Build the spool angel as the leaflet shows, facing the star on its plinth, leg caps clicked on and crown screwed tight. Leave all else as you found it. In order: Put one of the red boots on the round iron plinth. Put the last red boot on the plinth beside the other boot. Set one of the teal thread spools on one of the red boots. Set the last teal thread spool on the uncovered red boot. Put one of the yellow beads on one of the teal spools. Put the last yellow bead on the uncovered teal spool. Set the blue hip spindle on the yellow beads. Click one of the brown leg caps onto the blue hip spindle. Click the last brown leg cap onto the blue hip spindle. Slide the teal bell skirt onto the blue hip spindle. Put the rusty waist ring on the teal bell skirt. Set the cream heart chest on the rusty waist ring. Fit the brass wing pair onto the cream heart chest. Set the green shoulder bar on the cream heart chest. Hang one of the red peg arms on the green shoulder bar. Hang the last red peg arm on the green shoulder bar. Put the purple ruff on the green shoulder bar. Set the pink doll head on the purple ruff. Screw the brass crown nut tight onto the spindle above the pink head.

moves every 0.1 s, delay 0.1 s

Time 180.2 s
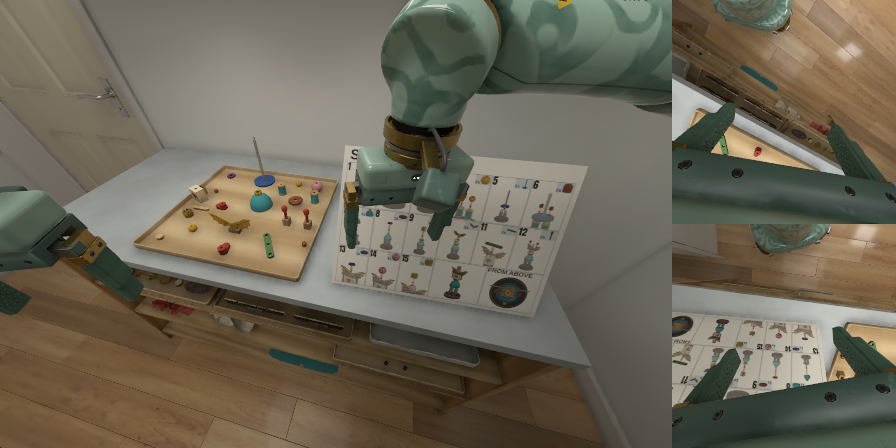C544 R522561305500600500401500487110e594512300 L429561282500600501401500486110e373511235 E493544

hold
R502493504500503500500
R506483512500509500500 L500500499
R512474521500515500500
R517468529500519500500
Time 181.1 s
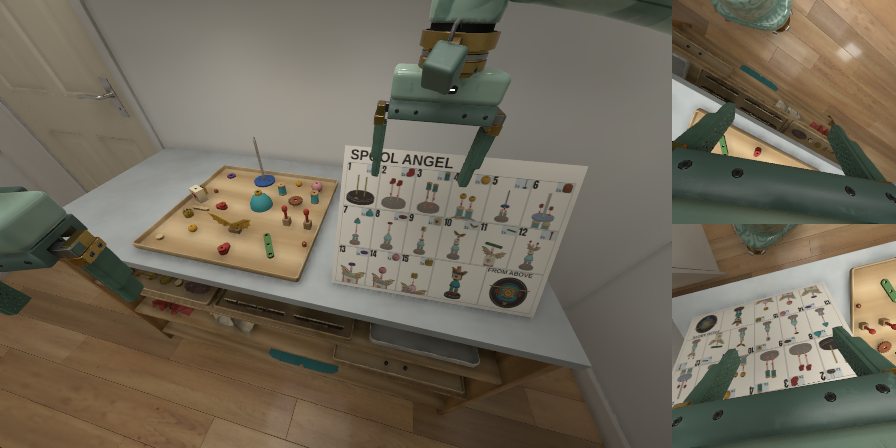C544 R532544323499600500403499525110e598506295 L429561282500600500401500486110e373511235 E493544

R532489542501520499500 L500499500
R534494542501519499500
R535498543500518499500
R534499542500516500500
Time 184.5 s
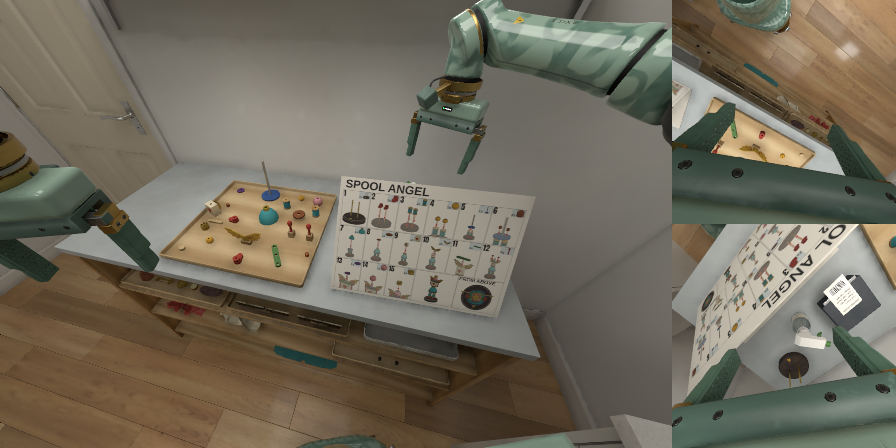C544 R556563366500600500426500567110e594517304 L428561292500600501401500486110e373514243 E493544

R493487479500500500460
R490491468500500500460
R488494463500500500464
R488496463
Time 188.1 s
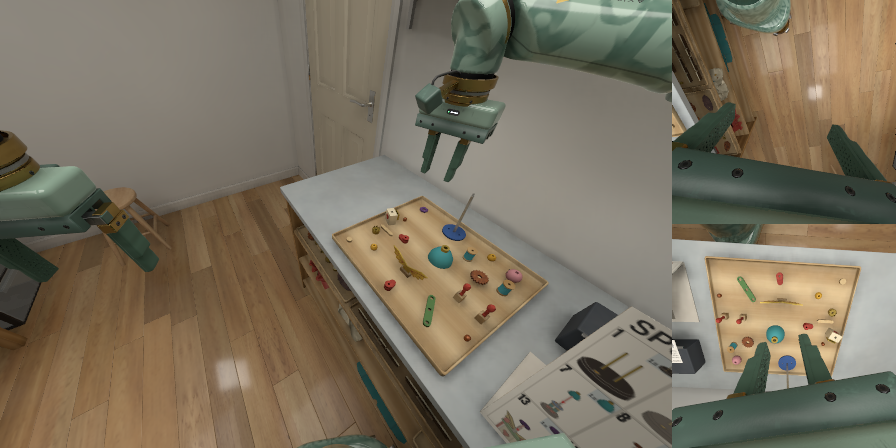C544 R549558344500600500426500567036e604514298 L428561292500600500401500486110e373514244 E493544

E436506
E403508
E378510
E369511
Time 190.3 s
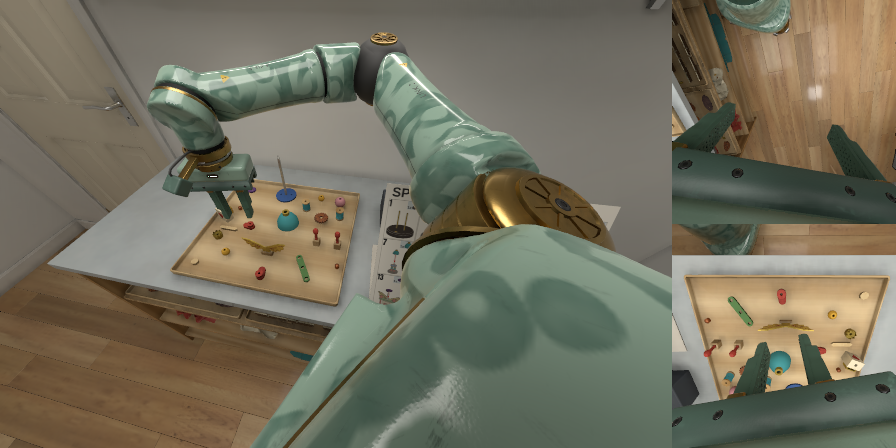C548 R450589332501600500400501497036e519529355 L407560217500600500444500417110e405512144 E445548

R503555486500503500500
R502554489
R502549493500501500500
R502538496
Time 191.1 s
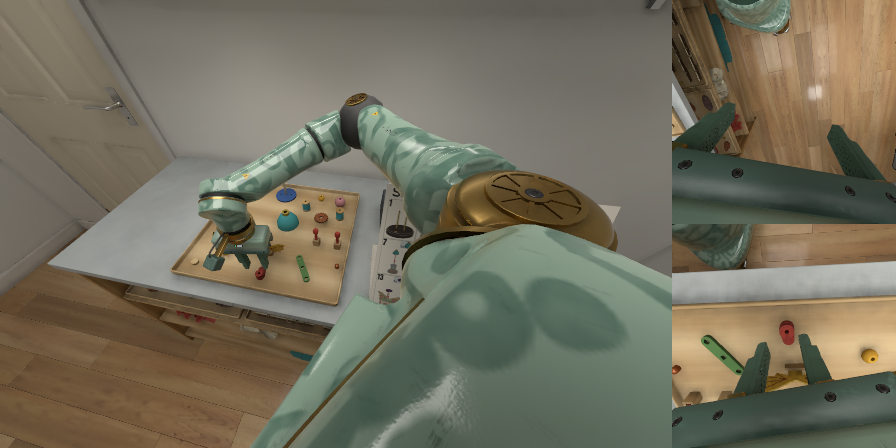C548 R451624325500600500400500501036e514548354 L407560217500600500444500417110e405512144 E445548

hold
hold
hold
R499511500500503500500
R497522499500505500500
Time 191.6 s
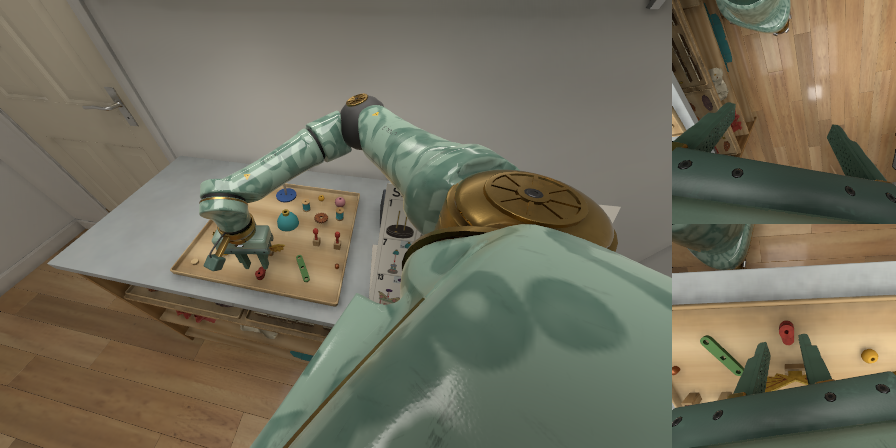C548 R451625325500600500400500502036e514548354 L407560217500600500444500417110e405512144 E445548

R497525499500504500500
R499521500
R500515500
R501509500
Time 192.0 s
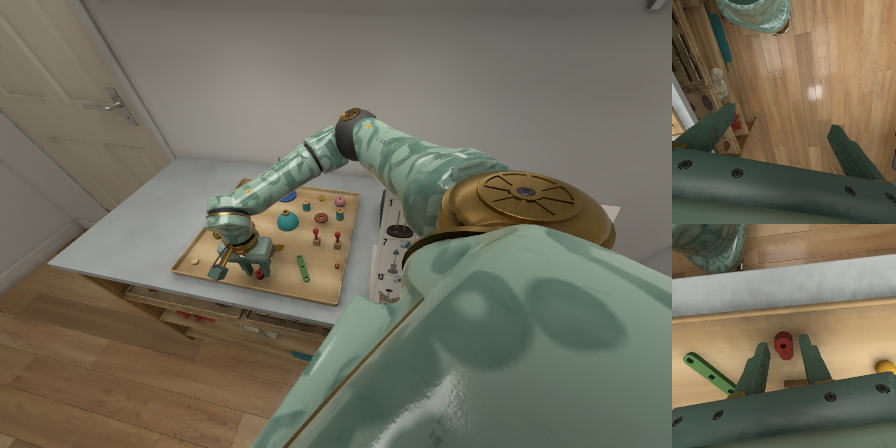C548 R450634325500600500400500506036e512553353 L407560217500600500444500417110e405512144 E445548

R500504500
hold
hold
R501499500500501500480
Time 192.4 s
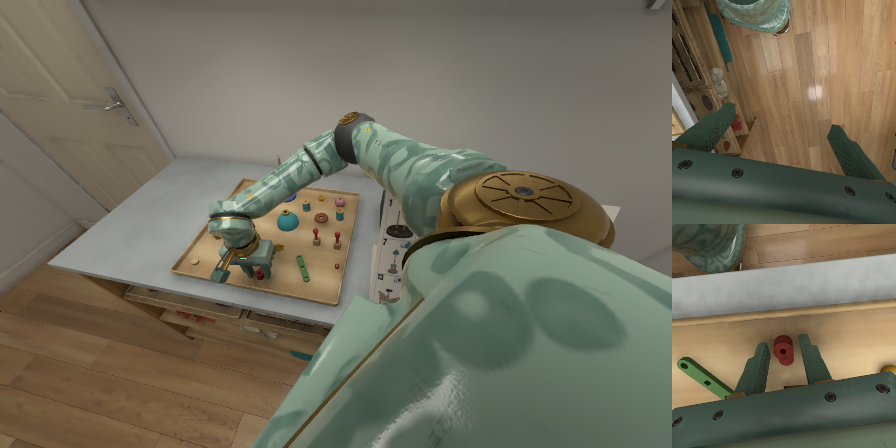C548 R450636325500600500400500506036e512555352 L407560217500600500444500417110e405512144 E445548

hold
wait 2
R500498500500500500493
R500490500500500500504
R500481500
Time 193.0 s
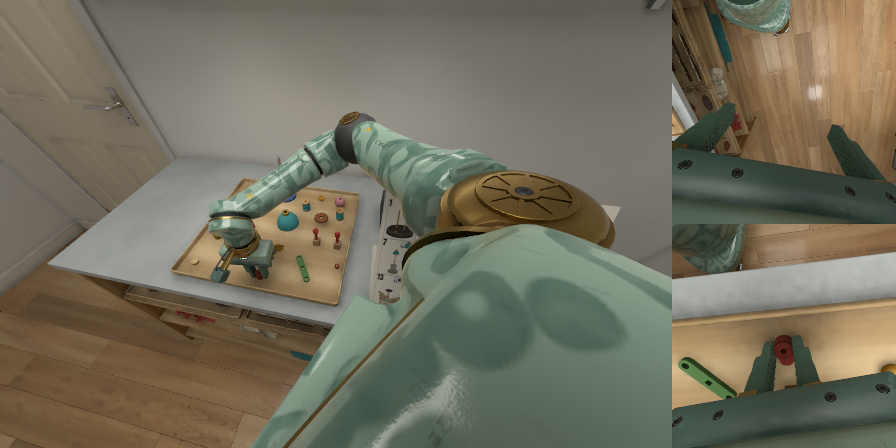C548 R450636325500600500400500507021e512554352 L407560217500600500444500417110e405512144 E445548

R500474499
R500472499
R500481499
R501493500
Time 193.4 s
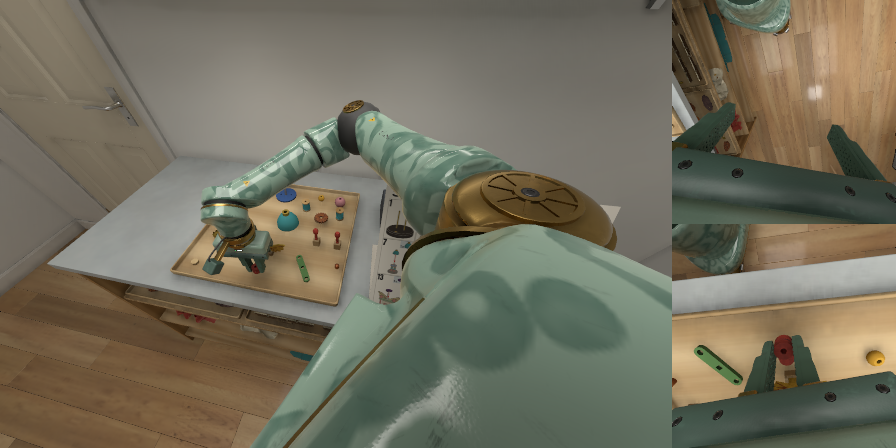C548 R450627324500600500400500507021e513549354 L407560217500600500444500417110e405512144 E445548

hold
hold
hold
R500486500
R503473502501501501500
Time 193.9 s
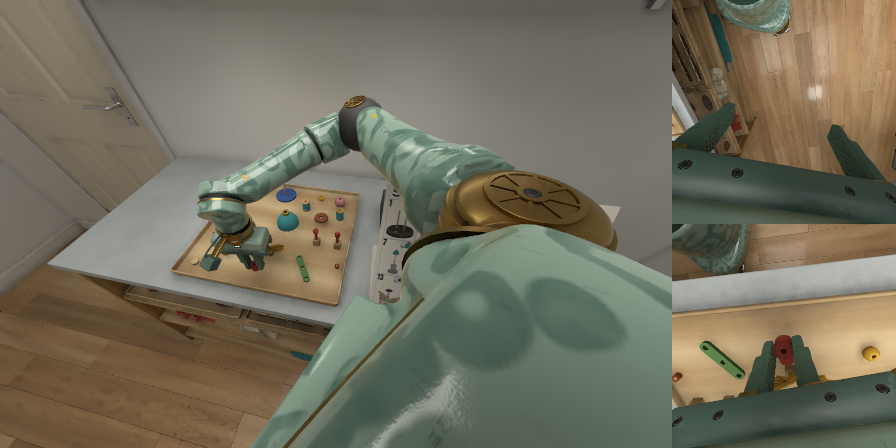C548 R450625325500600500400500507021e513548354 L407560217500600500444500417110e405512144 E445548

R515464510500509500500
R530465520500519500500
R542471530500527500500
R550480535500531500500
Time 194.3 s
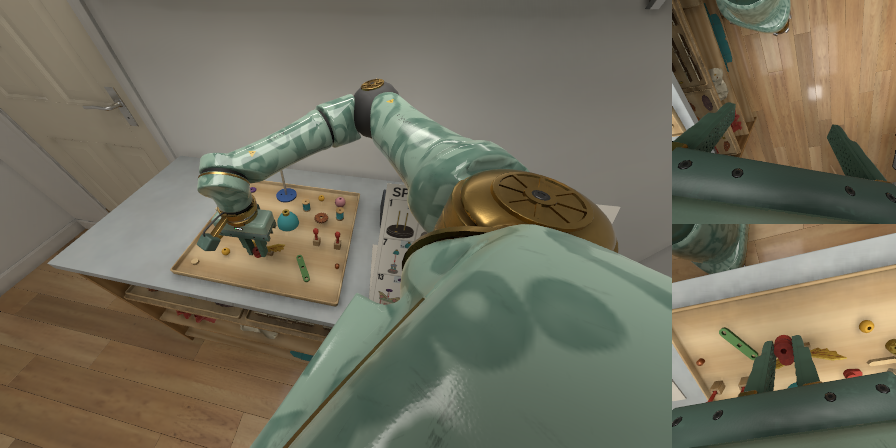C548 R456612329499600500402499520021e522542357 L407560217500600500444501417110e406512144 E445548

R552484537500533499500
R553485538500534499500
R553485538500534499500
R553485538500534499500
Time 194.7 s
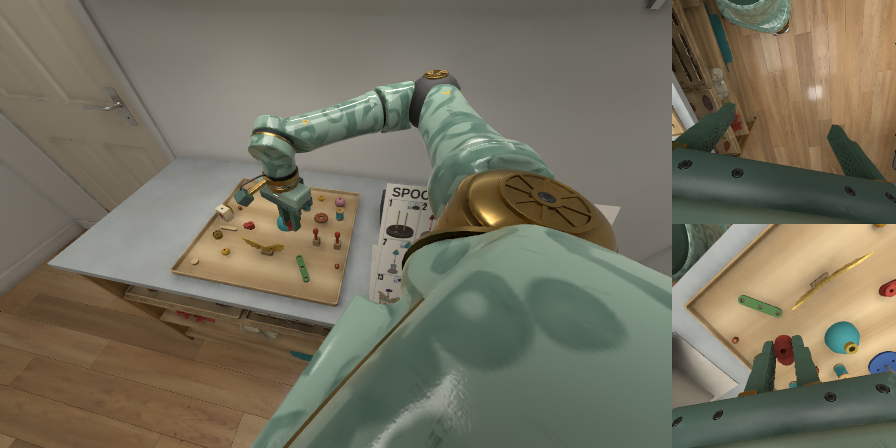C548 R477605344499600500421499561021e548540357 L407560217500600500444500417110e405512144 E445548

R554485537500534499500
R554485536500534499500
R555484535501534499500
R555484533501534499500
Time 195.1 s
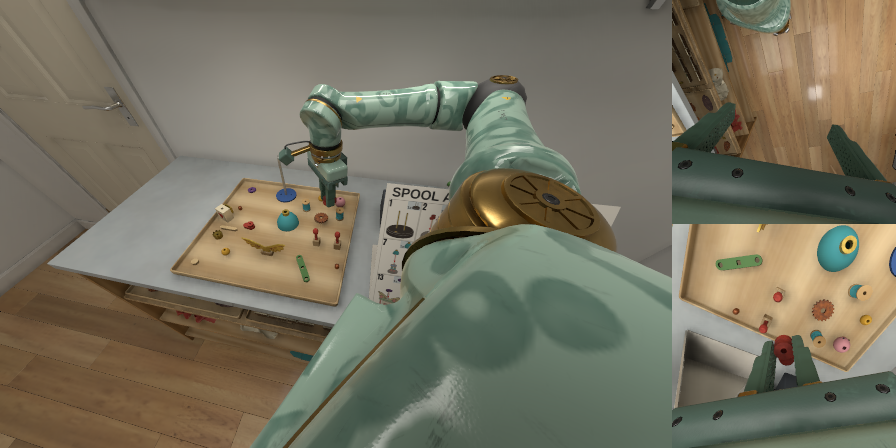C548 R498598359499600500458500591021e571540350 L406560217500600500444500417110e405512144 E445548

R557483532500535499500
R558482530500535499500
R559481527500535499500e530507476
R560480523501535499500e526507476
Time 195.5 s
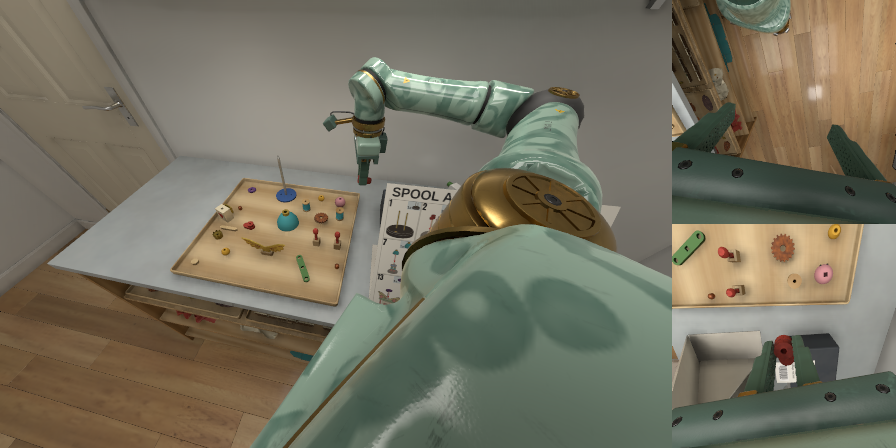C548 R521591372499600500505500600021e587542341 L406560217500600500444500417110e405512144 E445548

R561479519500535499500e524506476
R562478515500535499500
R563479511500535499500
R563482508500535499500
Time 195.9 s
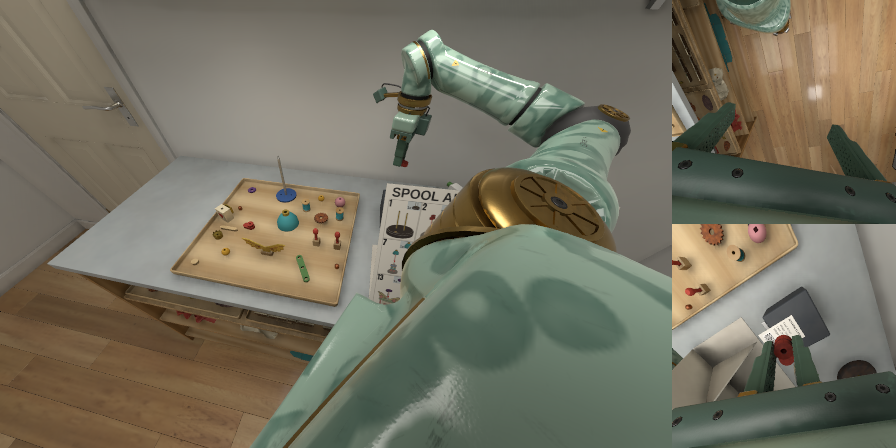C548 R545583381499600500552501585021e597544331 L406560217500600500444500417110e405512144 E445548

R563487506500534499500
R563493505500535499500e515491477
R562501505500535499500e513491479
R562509504500535499500
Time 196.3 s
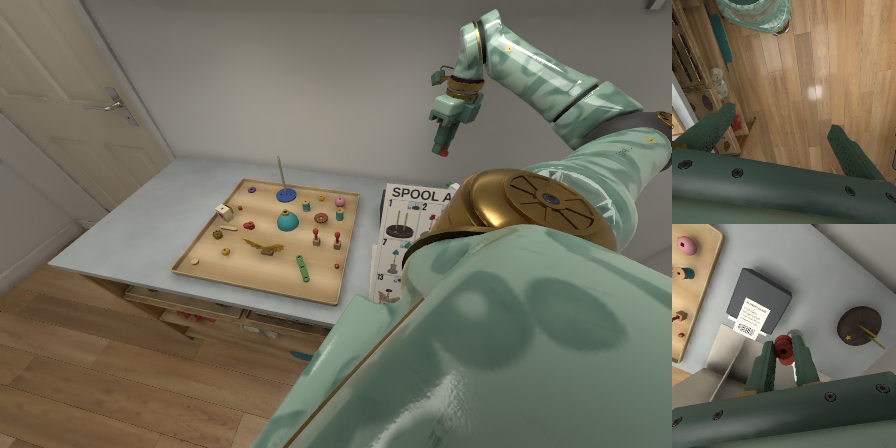C548 R571578384498600500586501551021e604541321 L407560217500600500444500417110e405512144 E445548

R561518504501535499500
R560526503501534499500
R557532503500534499500
R555535503500533499500
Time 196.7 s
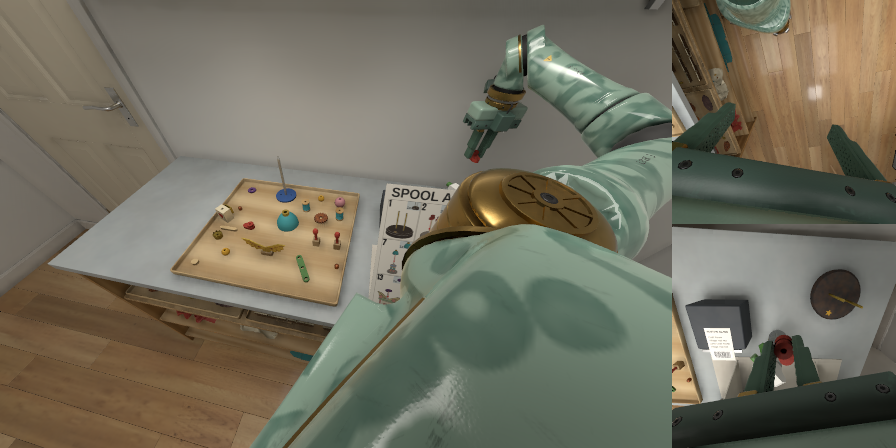C548 R596585386498600500600502503021e608543315 L406560217500600500444500417110e405512144 E445548

R550535502500530499500
R543532501500525499500
R527527501501516498500
R512521501501507498500
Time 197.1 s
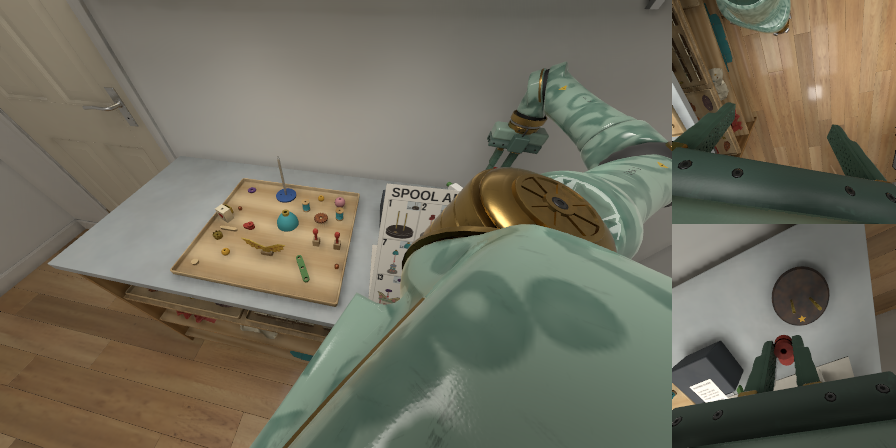C548 R616599386498600500592502462021e607549315 L406560217500600500444500417110e405512144 E445548

R504512501
R501504500
R500500500500500500500
hold
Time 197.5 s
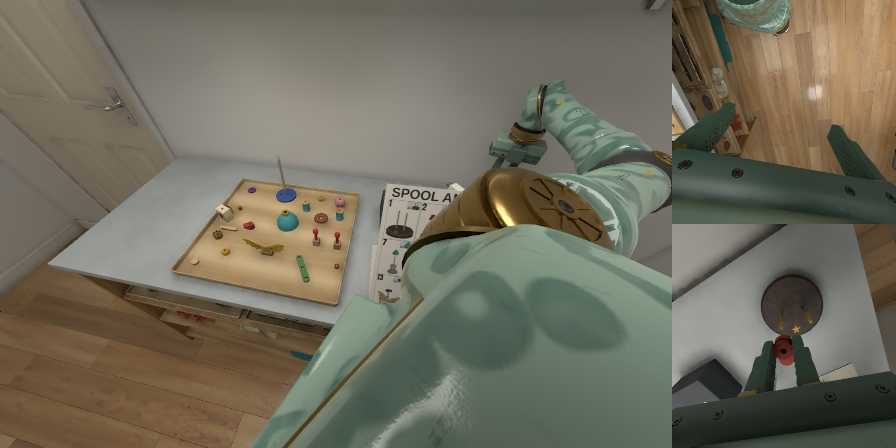C548 R619604387500600501590501456021e607552315 L406560217500600500444500417110e405512144 E445548

hold
Re501491500 Le500500501
Re502483499
Re502478500
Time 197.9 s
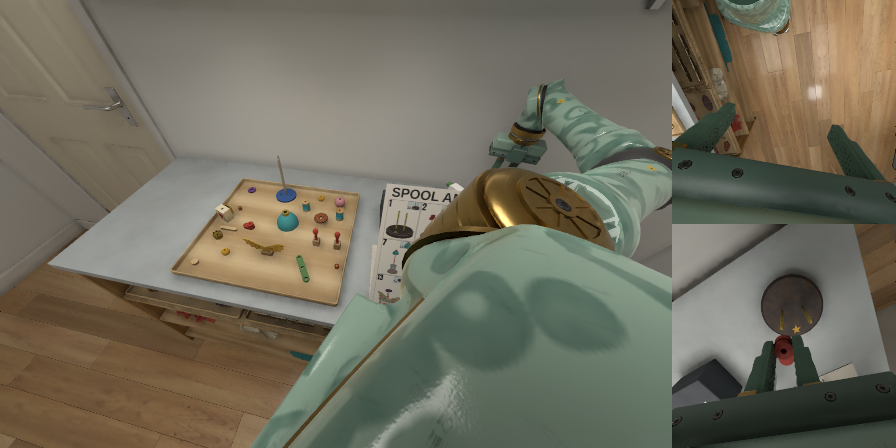C548 R619604387500600501590500456021e607551315 L406560217500600500444500417110e405512144 E445548

R500499500e501477501
Re500474502
R501499499e499476503
Re498477504
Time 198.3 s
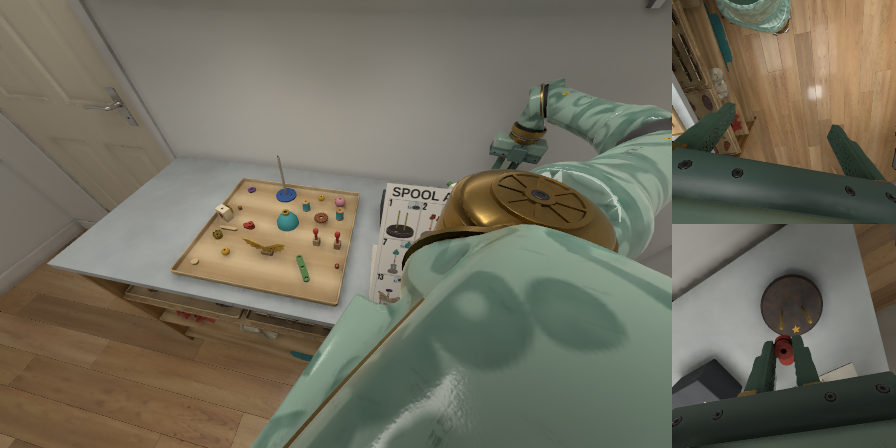C548 R619604387500600500590500456021e607541315 L407559217500600500444500417110e405512144 E445548

Re496477505
Re495479506
hold
hold
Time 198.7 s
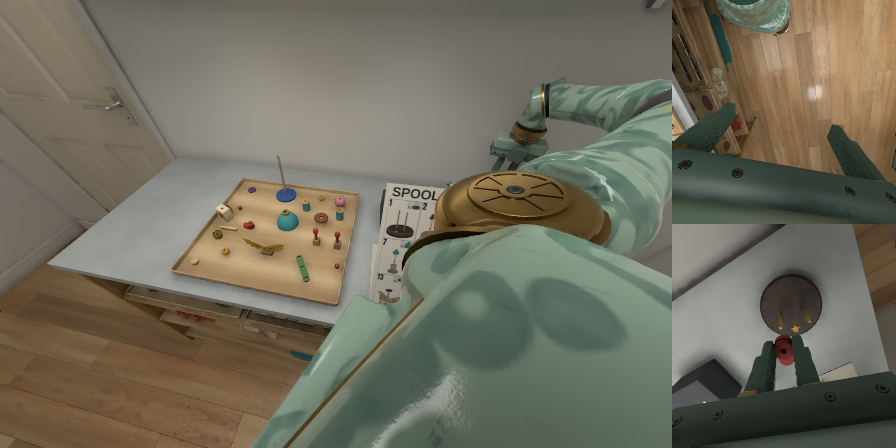C548 R619604387500600500590500456021e606531317 L407560217500600500444500417110e405512144 E445548

hold
hold
R500501501
R501502502
R501504502
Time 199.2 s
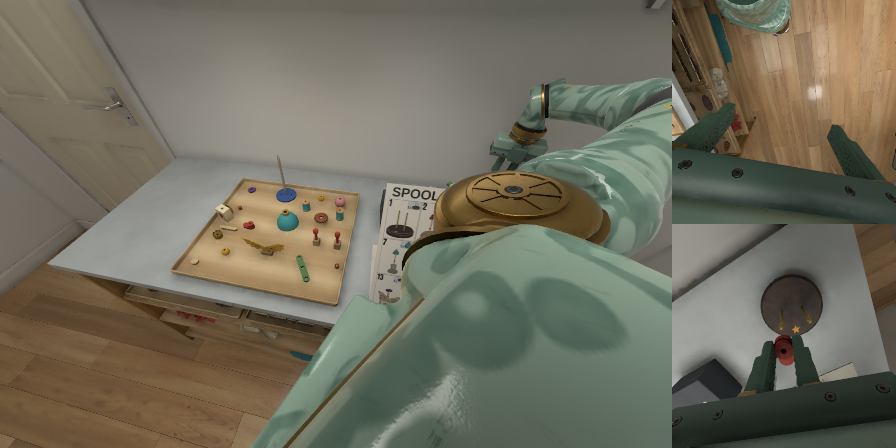C548 R619604387500600501590501456021e606531317 L407560217500600500444500417110e405512144 E445548

R501504502
R501504502
R501504503
R501504503
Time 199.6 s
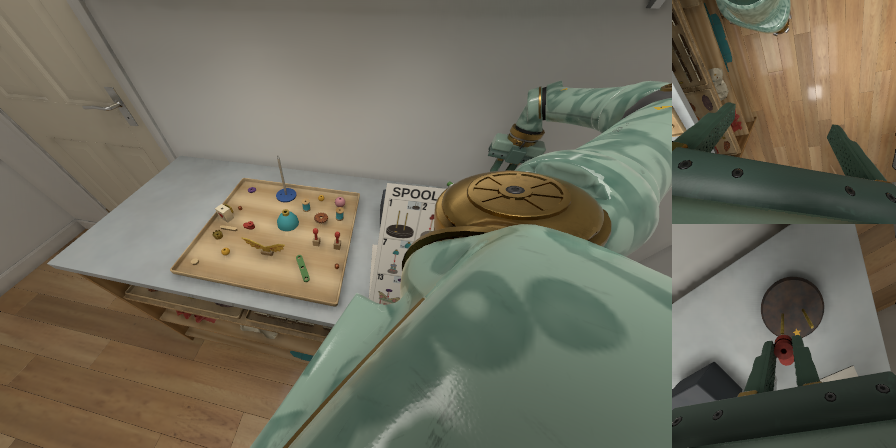C548 R620606388500600501590501456021e605532319 L407560217500600500444500417110e405512144 E445548

R501505502
R501505501
R501504501
R500504501
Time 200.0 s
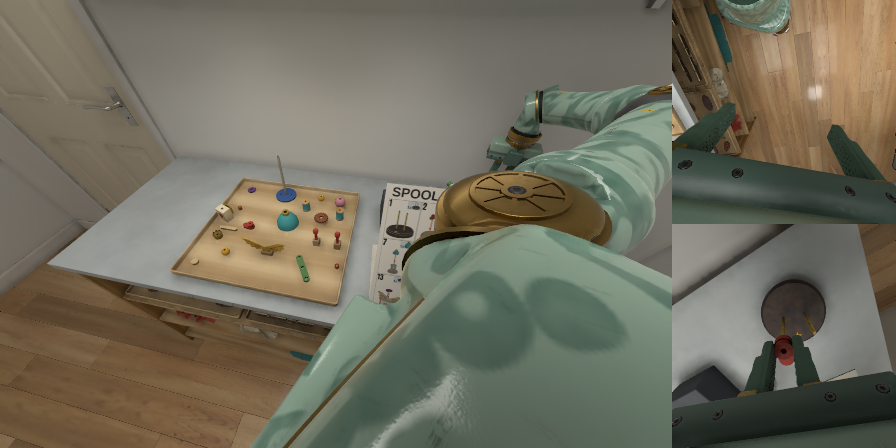C548 R620608389500600501590501456021e604533320 L407560217500600500444500417110e405512144 E445548

R500505501
R500505501
R501505500
R500504500
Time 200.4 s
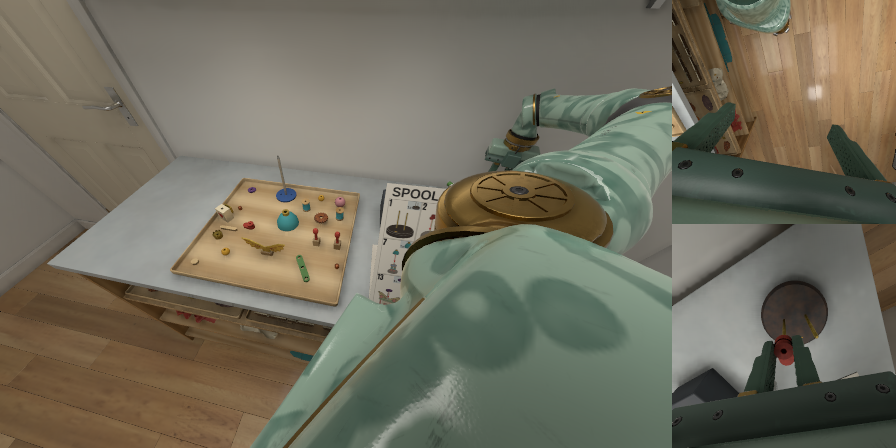C548 R620610389500600501590501456021e604535321 L407560217500600500444500417110e405512144 E445548

hold
hold
R500501499
R500510499
R501521499
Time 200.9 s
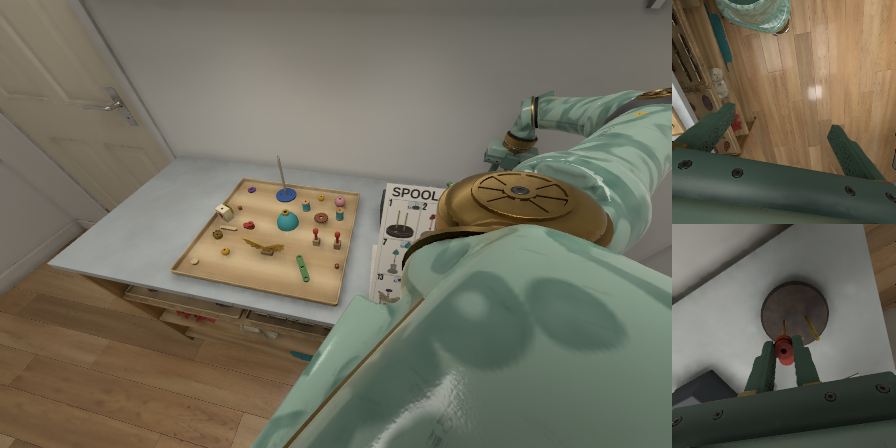C548 R620612389500600501590501456021e604535321 L407560217500600500444500417110e405512144 E445548

R500528500
R500531500
R500530500
R500527500500500500500
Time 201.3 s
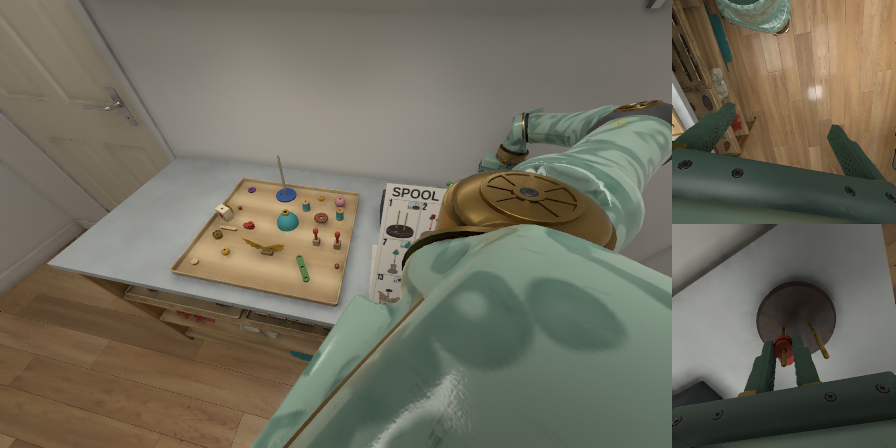C548 R620622389500600501590501456021e602540324 L407559217500600500444500417110e405512144 E445548

R500520500
R500513500
hold
R500501499500500500510
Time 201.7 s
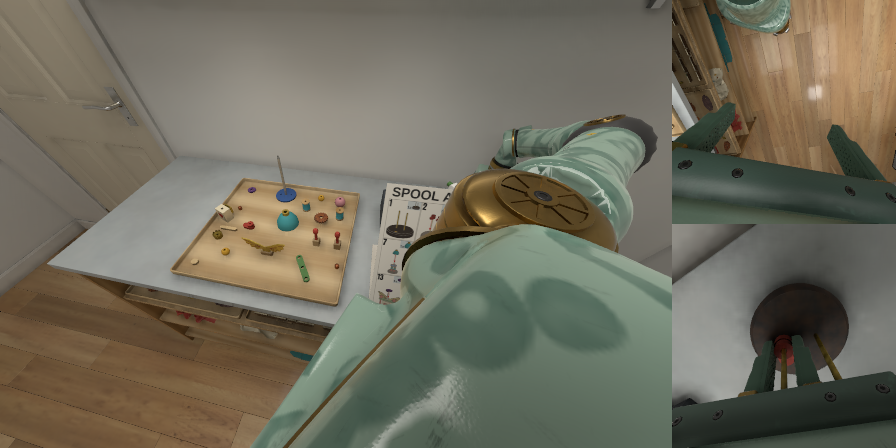C548 R620631389500600501590501456021e600545326 L407559217500600500444500417110e405512144 E445548

R500500499500500500508
hold
hold
hold
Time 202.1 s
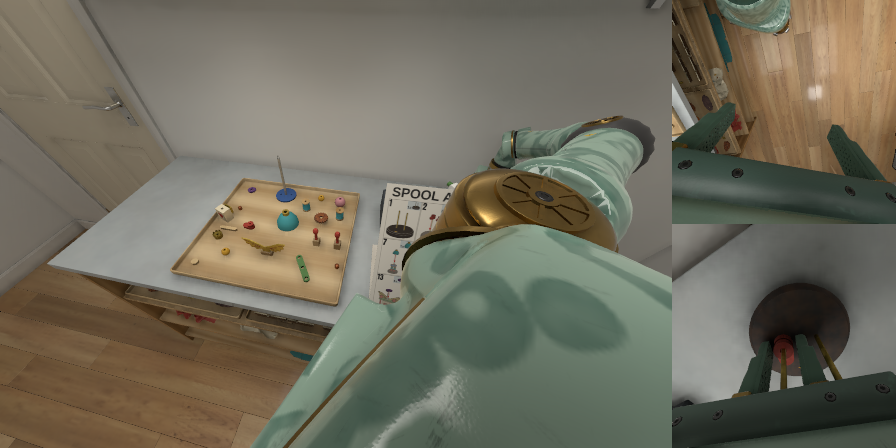C548 R620632389500600501590501456029e600546326 L407560217500600500444500417110e405512144 E445548

hold
R500491500e503498496
R500481500
R501468500
R500457499
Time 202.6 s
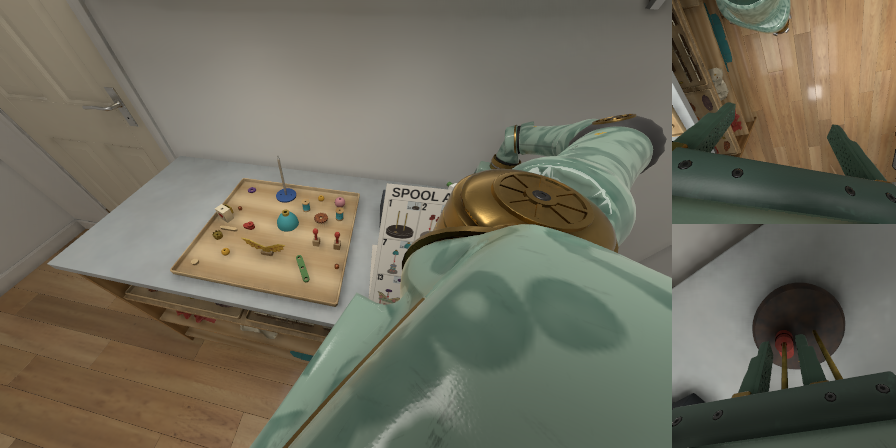C548 R620627389500600501590501456029e601544325 L406560217500600500444500417110e405512144 E445548

R494446499500501500500
R487439499500503500500e507470485
R474441498500507500500
R462448497500510500507
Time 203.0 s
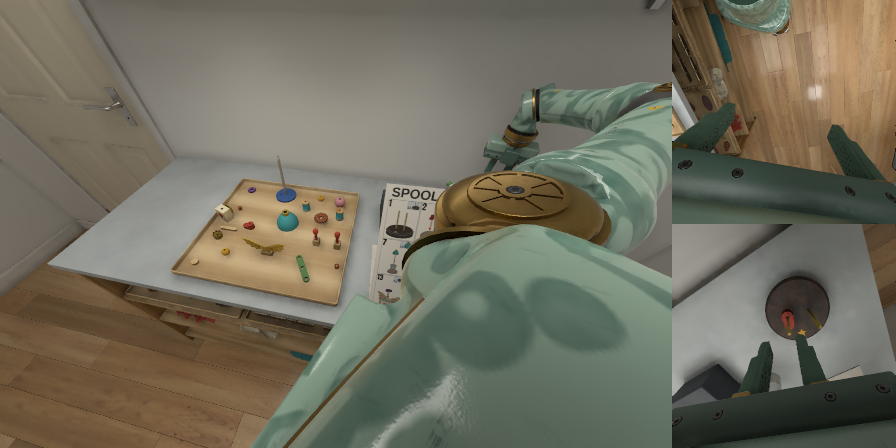C548 R617604389500600501588500453029e604532320 L406560217500600500444500417110e405512144 E445548

R452455496500512500500
R451462496500513501500
R467477496499509501500
R486491498
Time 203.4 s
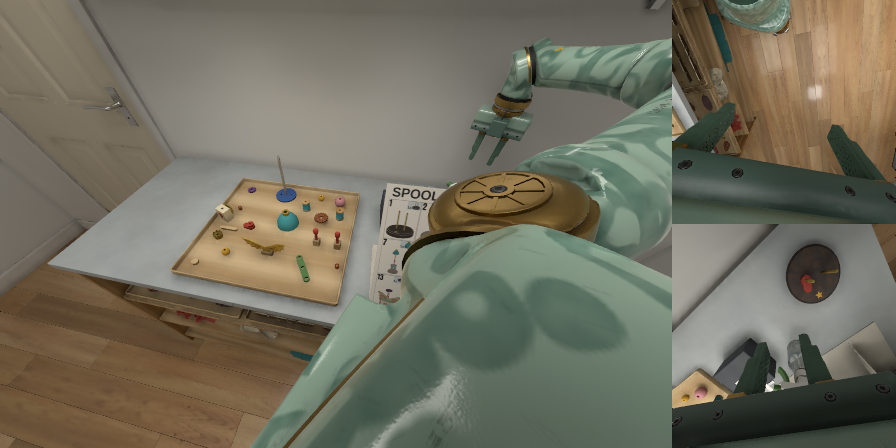C548 R598587387500600501579501439036e605522315 L407560217500600500444500417110e405512144 E445548

hold
hold
Re501503499
Re504513498
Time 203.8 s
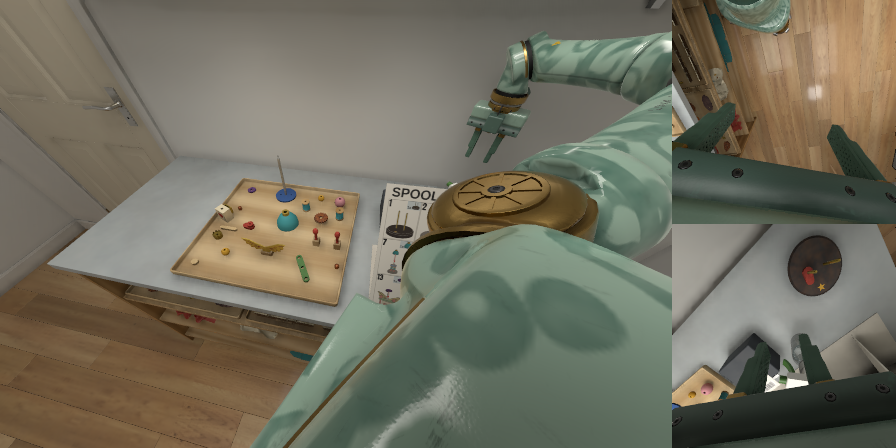C548 R597586387500600500579500438036e604520315 L406560217500600500444500417110e405512144 E445548

Re506521498
Re506525499
Re505525499
R500500500e503524501
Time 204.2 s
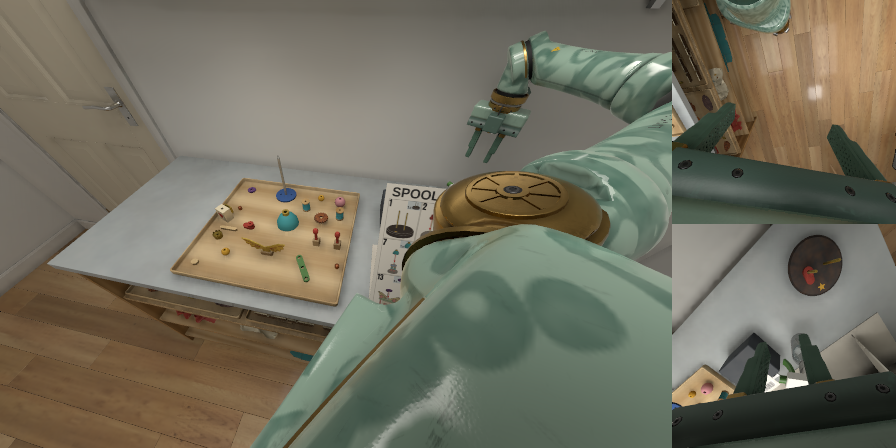C548 R597586387499600500579501438036e606527315 L406559217500600500444500417110e405512144 E445548

Re502523501
R500501500e501523501
Re500516501
hold
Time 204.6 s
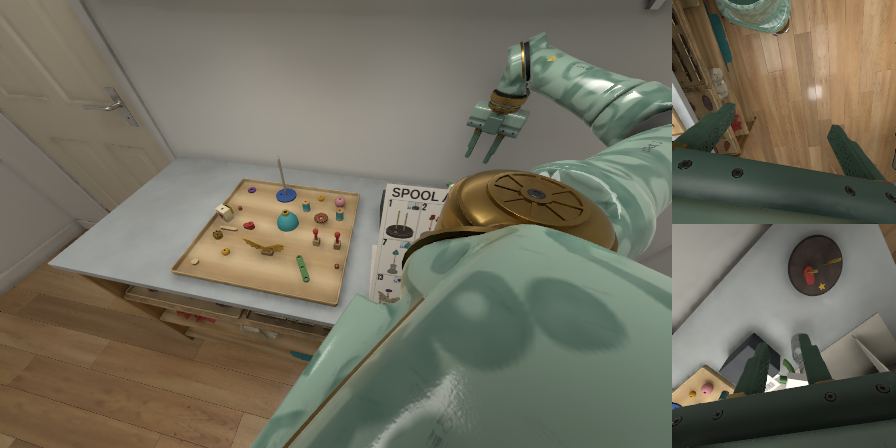C548 R597586387499600500579501438036e607537315 L406560217500600500444500417110e405512144 E445548

hold
hold
hold
R487493499500503500500
R471486497500507500500
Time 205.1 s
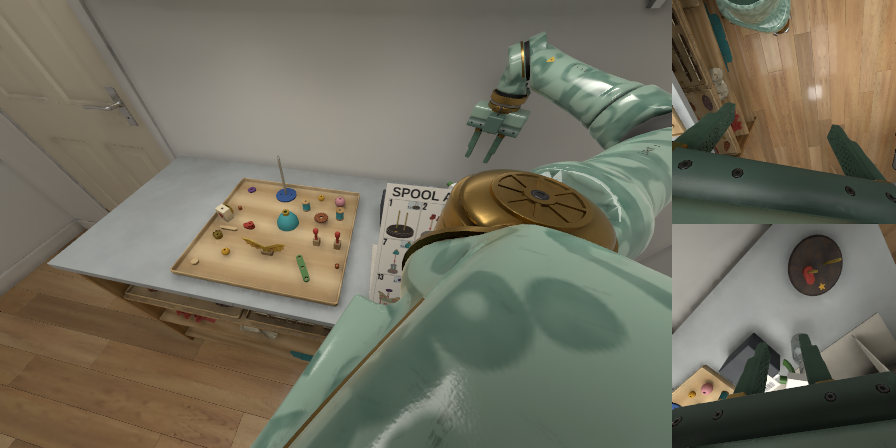C548 R597586387500600500579501438036e607539315 L407559217500600500444500417110e405512144 E445548

R454481496500511500500
R443482495500514500500e493502513
R435489494500516500500e490507518
R433497493500516500500e486509523
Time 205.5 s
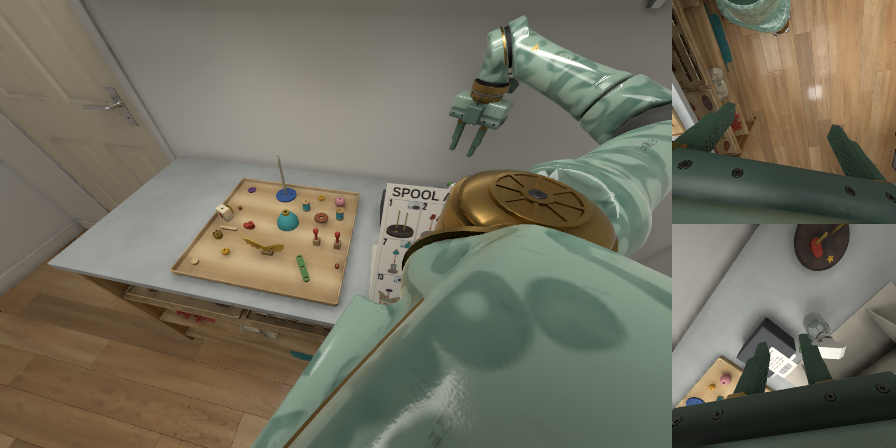C548 R580579386500600501569500428036e606538319 L407560217500600500444500417110e405512144 E445548

R433506493500516500500e482511527
R433513493500515501500
R433518493500515501500
R434521493499515501500
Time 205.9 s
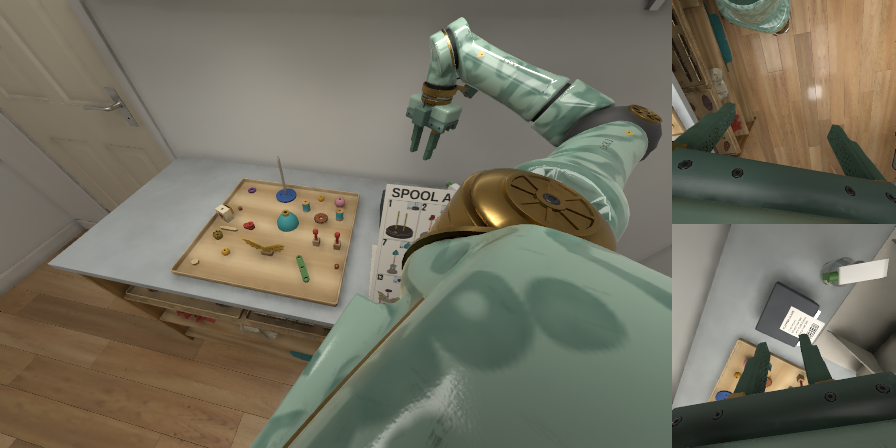C548 R552581383500600501551501414036e599543329 L406560217500600500444500417110e405512144 E445548

R434522493500514501500
R434521493500514501500
R434520493500514501500
R434519493500515501500
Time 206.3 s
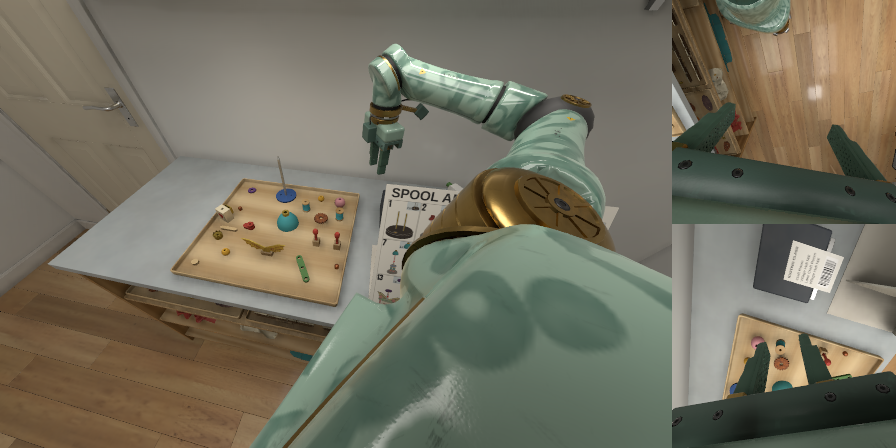C548 R525590379501600501532500405036e586543341 L406560217500600500444500417110e405512144 E445548

R433518492500515501500
R433518492500515501500
R434517493500514501500
R433517493500514501500
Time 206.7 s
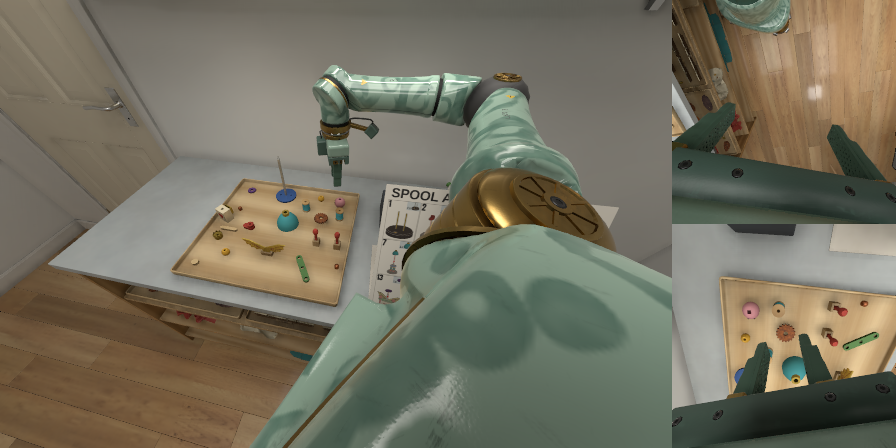C548 R498597376501600500511500401036e566539353 L406560217500600500444500417110e405512144 E445548

R433516493500514501500
R432516492500515501500
R432516493500515501500
R433516493501514501500
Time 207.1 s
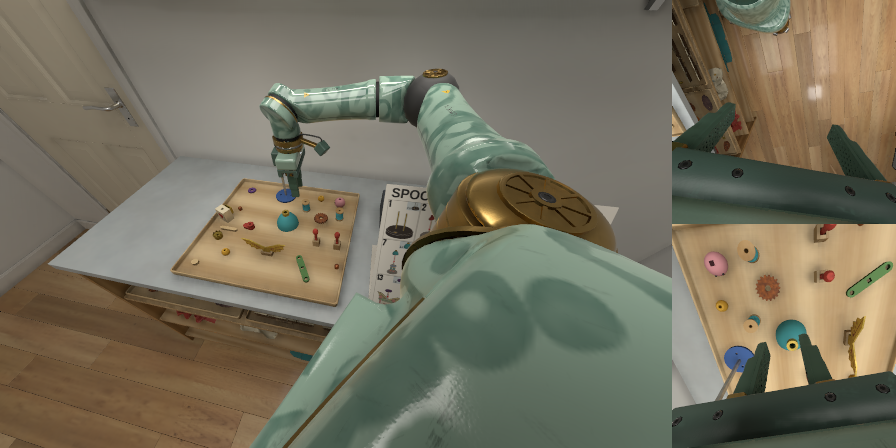C548 R470604373501600500490500400036e540540358 L406560217500600500444500417110e405512144 E445548

R433517493501514501500
R436520493501514501500
R447529494500511501500
R462536496500508501500
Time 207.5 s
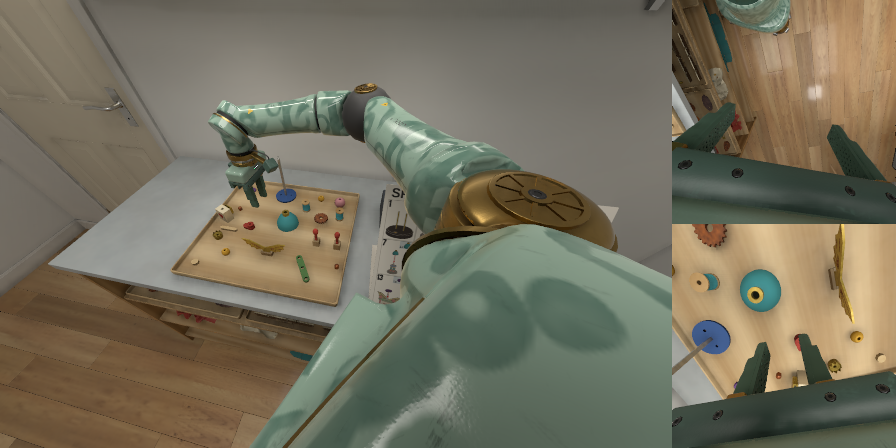C548 R443611369501600500470500405036e513545354 L406560217500600500444500417110e405512144 E445548

R481534498
R494525500
R500514502501500501500
hold
